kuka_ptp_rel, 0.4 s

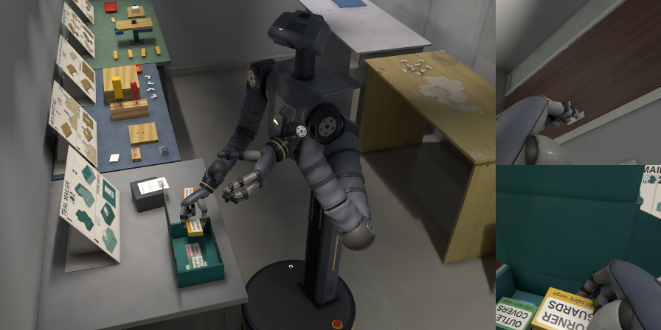R joints 0 24 -40 113 -9 -47 79, 461 -39 110, 24 55 -80, 96 -26 12, 31, tips 15 15 124, 15 76 125, 6 45 63, -10 43 56, -22 42 51. L joints 40 58 1 140 30 -96 141, 502 348 616, 93 -35 -9, -32 -92 22, 96, tips 15 12 123, 21 -106 124, 4 -106 125, -13 -107 122, -28 -104 102. Torso joints 832. Base. Camera 889 1215 1327, -37 -72 -59, -89 47 -1

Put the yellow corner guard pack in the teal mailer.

R: PTP_REL {A1 6.09, A2 -2.13, A3 -1.22, A4 -3.60, A5 7.68, A6 -6.00, A7 -2.84}
R: GRIP(15.7)
L: PTP_REL {A1 0.06, A2 0.01, A3 0.02, A4 0.07, A5 0.04, A6 -0.09, A7 0.02}
